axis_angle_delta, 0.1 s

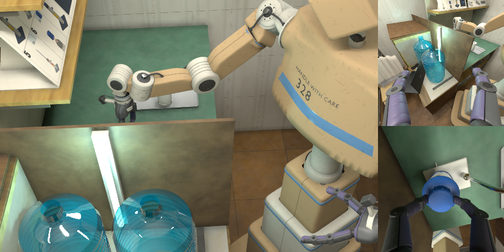R 472 -474 190, 1 0 -100, -78 -62 -1, 45, tips 0 -31 145, 0 30 146. L 338 248 478, 38 -83 -41, -91 -42 1, 126, tips 0 75 146, 0 -74 147. Base. Camera 896 595 1463, -35 -56 -75, -83 56 -3

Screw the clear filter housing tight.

right position: -0.2 0.1 0.0; rotation: 0.01 0.02 -1.00 27.8; gripper: 3.0; thumb: 0.0 2.7 -0.9; index: 0.0 -4.0 -1.7
left position: 0.0 0.0 0.0; rotation: -0.94 -0.34 -0.04 0.1
base: 0.0 0.0 0.0
